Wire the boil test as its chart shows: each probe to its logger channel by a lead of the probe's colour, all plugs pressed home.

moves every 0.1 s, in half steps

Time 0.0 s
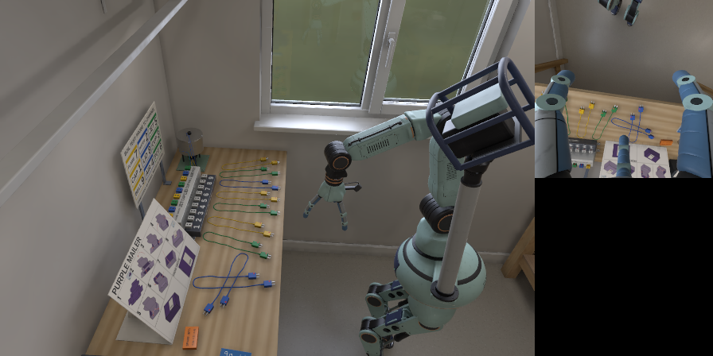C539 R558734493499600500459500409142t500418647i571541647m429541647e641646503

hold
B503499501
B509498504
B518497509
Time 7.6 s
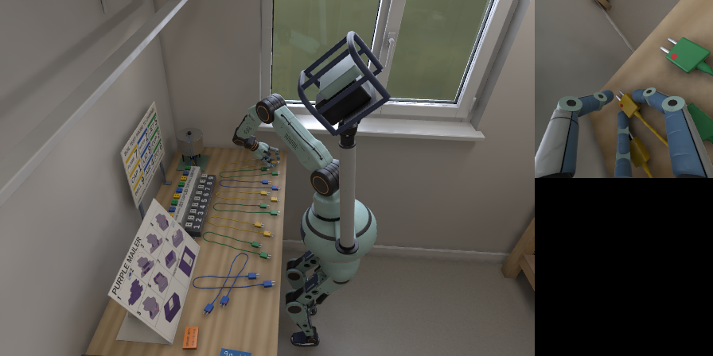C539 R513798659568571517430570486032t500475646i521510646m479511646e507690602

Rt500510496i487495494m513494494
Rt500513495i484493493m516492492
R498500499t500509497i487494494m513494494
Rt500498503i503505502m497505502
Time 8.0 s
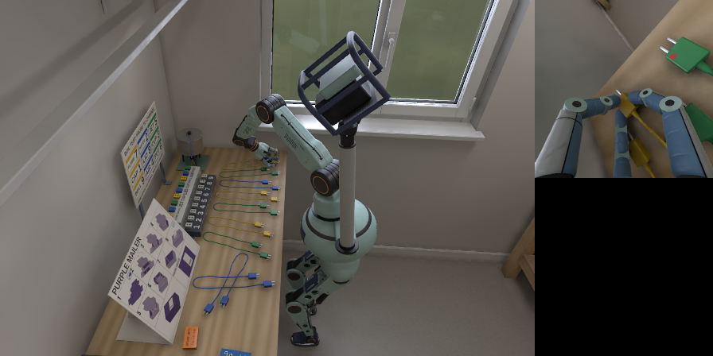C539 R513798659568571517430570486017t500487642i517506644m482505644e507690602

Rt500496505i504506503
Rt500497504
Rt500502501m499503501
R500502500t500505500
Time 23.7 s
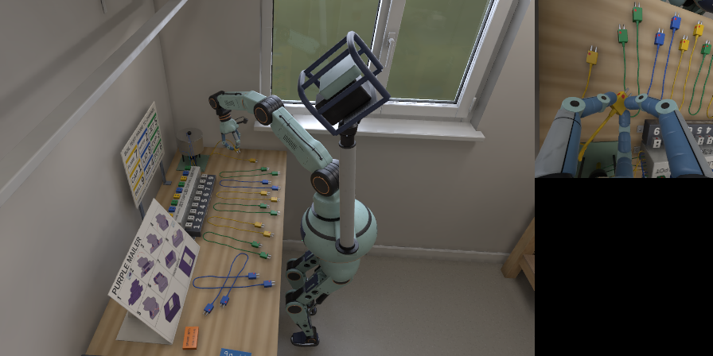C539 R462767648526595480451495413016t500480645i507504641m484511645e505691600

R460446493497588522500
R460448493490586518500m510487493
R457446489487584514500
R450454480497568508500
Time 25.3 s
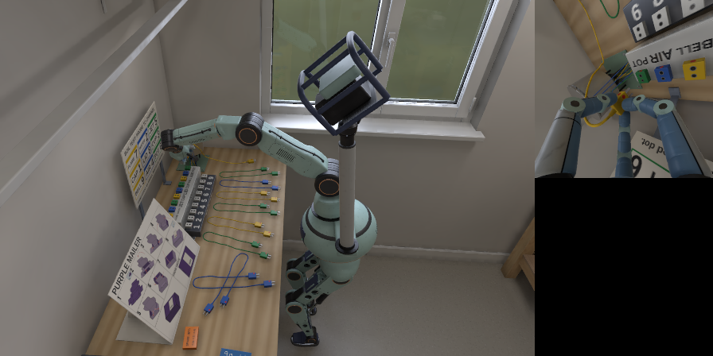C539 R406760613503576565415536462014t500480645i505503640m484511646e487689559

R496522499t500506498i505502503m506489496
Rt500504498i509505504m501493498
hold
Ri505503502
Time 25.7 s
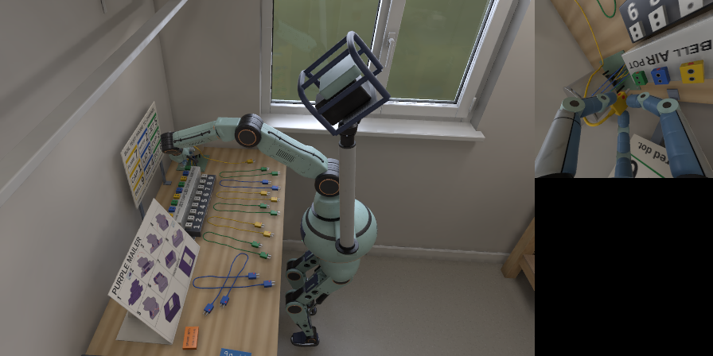C539 R406761613503576565415536462021t500480645i512507643m481510646e486691559

Rt500504499m504494498
hold
hold
R502510501502498501500
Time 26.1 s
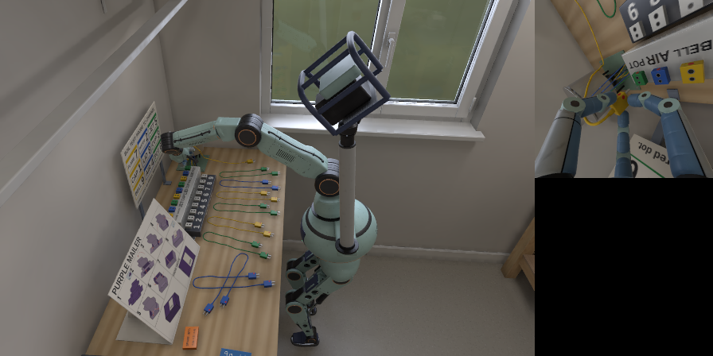C539 R406761614502576565415536462022t500480646i513507643m481510646e486691559

R502518501504498501500
R504524501506498502500
R504526501506498502500
R504526499506498502500m506494497
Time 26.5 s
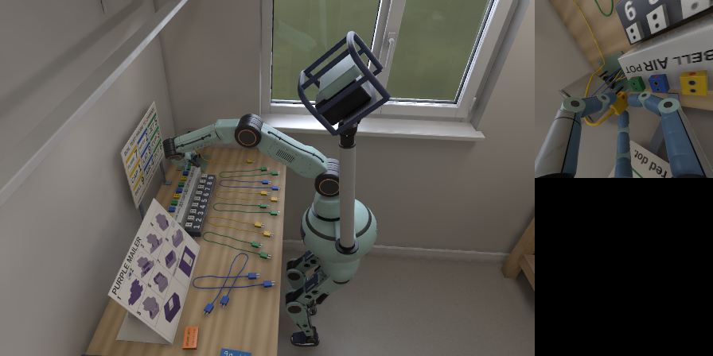C539 R407767614500573568415536462022t500480646i513507643m481510646e486691559

R503522499506498502500
R500514500
R500508500
R500508500
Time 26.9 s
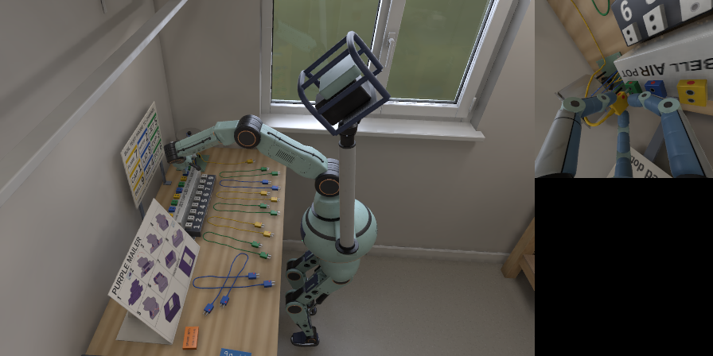C539 R407770614500572570415536462022t500479646i513507643m481510646e486691558

R500508500
R500508500
R500508500
Ri499500500m507495497
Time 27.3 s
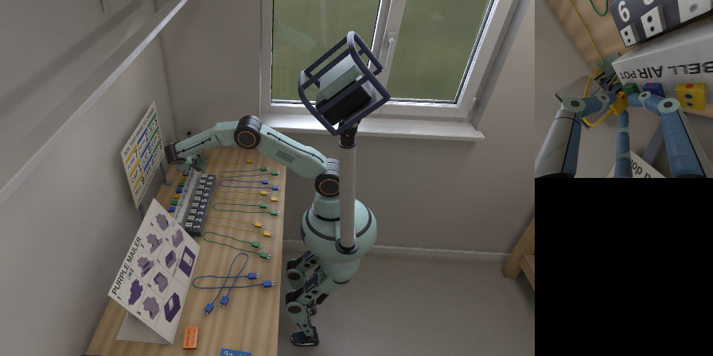C539 R407771614499572570415536462022t500479646i513507643m481509646e486692558

Rt500506498i497499499m509494496
Rt500507497i496498498m511494495
Rt500509496i495497497m512492494
R500504500t500511495i493496496m515490492
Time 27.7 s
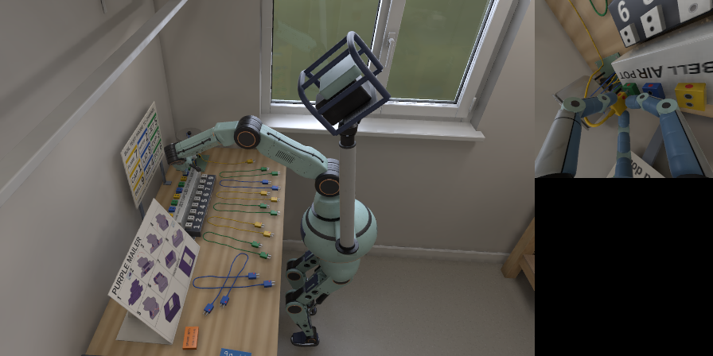C539 R407771614499572570415536462018t500481645i509505641m482511646e485692558

R499508502m516489491
R501512503t500512495i494497497m517488490
R501514503i497498499
R499512502m516487491
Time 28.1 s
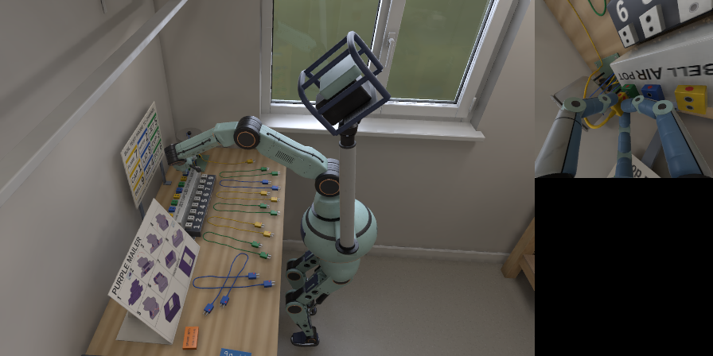C539 R407772614499571570415536462012t500482645i503502638m483511646e485692558

R500510500
hold
hold
R500504500t500513494i497498498m519485488
R500502500t500512495i495497497m518487490
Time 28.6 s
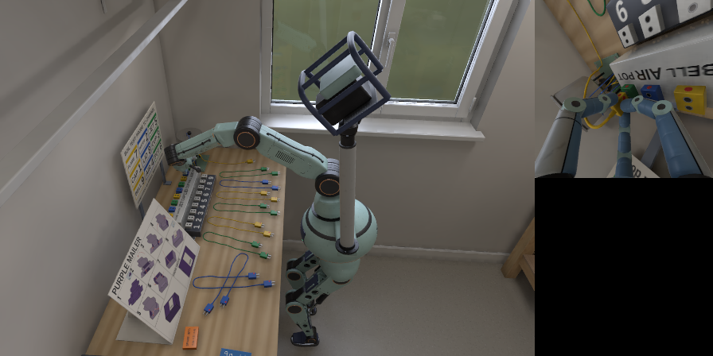C539 R407772614499571570415536462012t500482645i502502638m483511646e485693558

R500502500t500504498i499499499m506495497
Rt500499500i503502501m499500500
R500502500t500496500i505503502m497501500
Rt500495500i506504502m496502500
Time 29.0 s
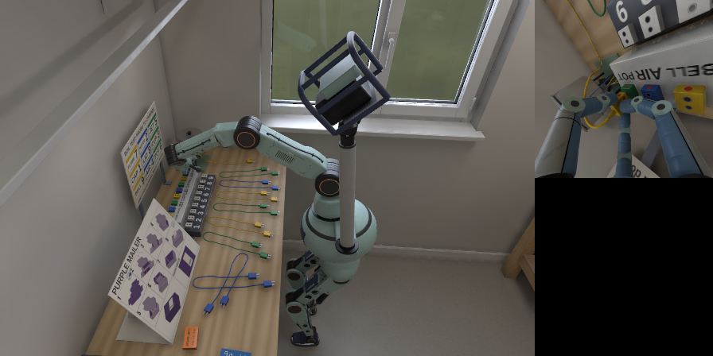C539 R407772614499572570415536462015t500480645i503502638m481513646e485693558

hold
Rt500499500
Rt500499501i510505504m499500500
R499498502497502501500t500496501i514508506m497500500
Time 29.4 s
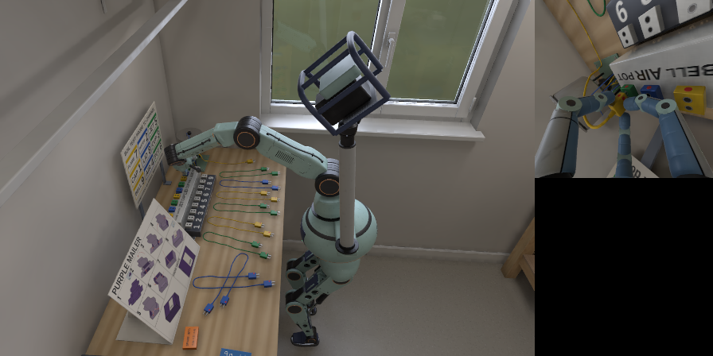C539 R407772614499572570415536462023t500477645i508505640m478514646e485693558

R499496510482512511500t500495501i515508506
R500494517465522522500t500494501i512507504m496501500
R503494516450530529500i511507503
R503492510444534534500t500499500i505503501m499500500
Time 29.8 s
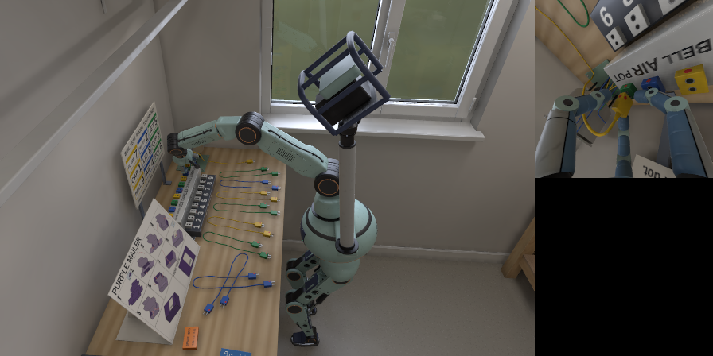C539 R407772616498586552406516469041t500471646i524514646m475514646e488690564

R506490508438536538500i501501500
R509490510436538539500t500503500i497498500m503498500
R509492511441534537500t500505499i493496498m507497498
R505494510450530529500t500503500i497498500m504498500
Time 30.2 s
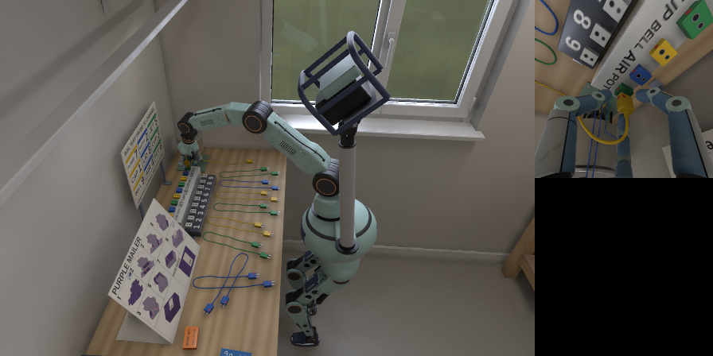C539 R408770617481597513402481496038t500473646i523513646m477513646e495684575

R502496507469516517500t500504500i497498500m504498500
Rt500502500i498499500m502499500
R500500500497500501500t500510497i488493495m512493495
R501500498t500503500i496498499m504498499
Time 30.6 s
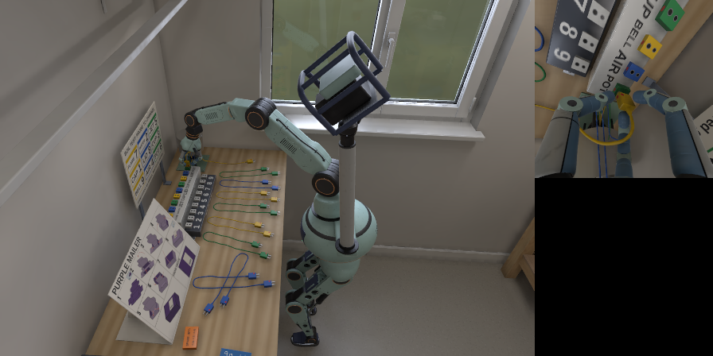C539 R408770617474597501404474506027t500478645i519511645m482511645e497683578

Rt500509497i488493495m512493495
Rt500498501i502501502m498501502
Rt500506498i493496498m507496497
R500500500t500510495i486493492m515492491
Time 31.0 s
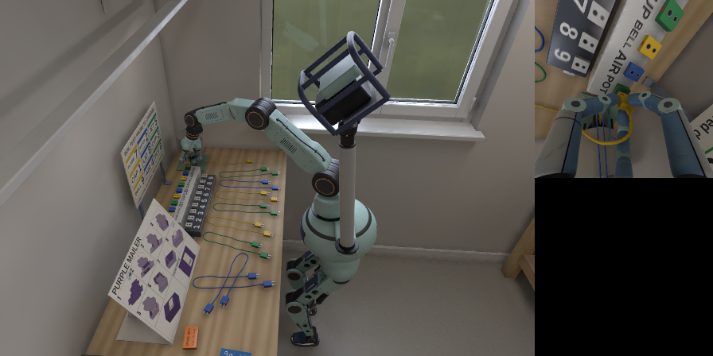C539 R408770617474597501404474506016t500482644i514507644m486507644e497683578

Rt500516492i480489487m521489487
Rt500510495i484492490m517492490
Ri485493491m515493491
Rm516493491
Ri484493490m516493490
Rt500510495m517493490
Ri483493489m517492489
Rm518492489
Rt500511494i482492488m519492488
R500496500
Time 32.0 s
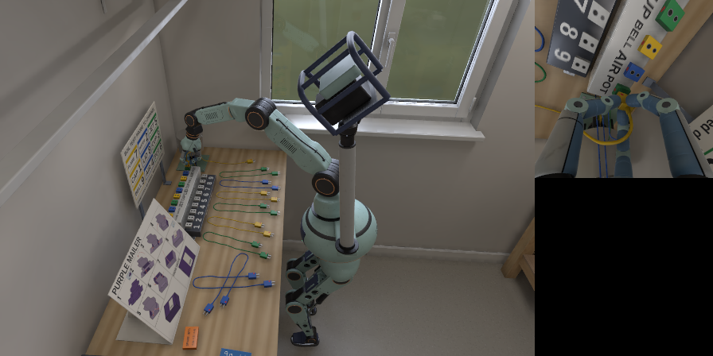C539 R408770617474597501404474506010t500487643i512505643m488505643e497683578

R500490500
R500480500
R507472498
R530476498
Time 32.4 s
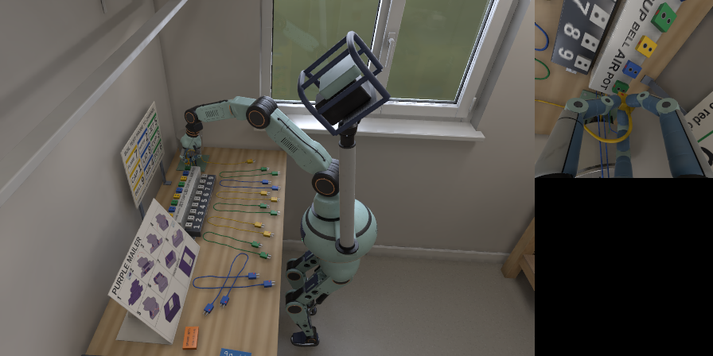C539 R409766617474597501404474506010t500487643i512505643m488505643e498681578

R556486498498502499500
R575510496499502497500
R580534494
R559550495499500497500
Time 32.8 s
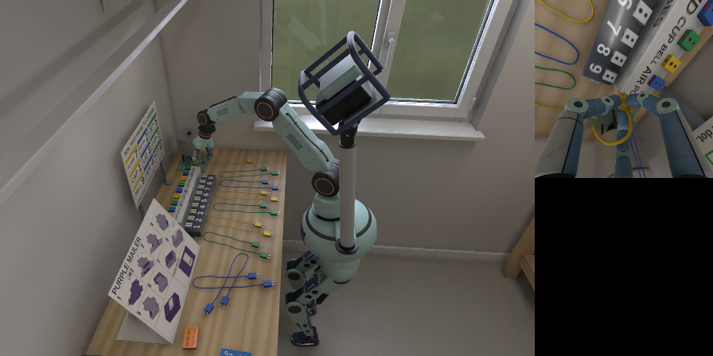C539 R424769616475597501403475507010t500487643i512505643m488505643e506672576

R532554498
R511542499499500497500
R502522501i481493488
R500508500
